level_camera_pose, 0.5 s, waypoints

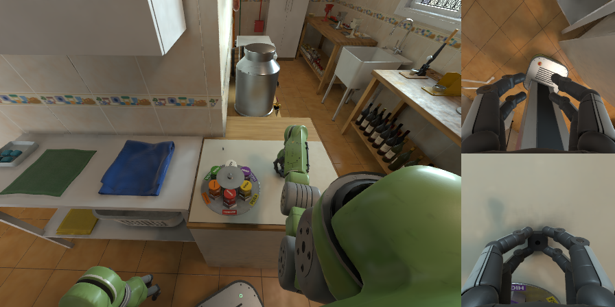R 268 722 536, 0 100 0, 53 0 -85, 14, tips 19 -16 147, 18 14 147, -18 14 147, -18 -15 147. L -264 678 26, 0 100 0, 67 0 74, 40, tips 18 28 147, 18 -28 146, -18 -28 146, -18 28 147. Base. Camera 754, 0 74 68, 100 0 0
R567680384500600500553500415014t500500500i500500500m500500500r500500500 L434670256500600500567500574040t500500500i500500500m500500500r500500500 B500500500

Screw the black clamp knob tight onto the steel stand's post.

R562673383500600499553499415000t500515494i500482491m500479490r500520491 L434669256500600501567500574040
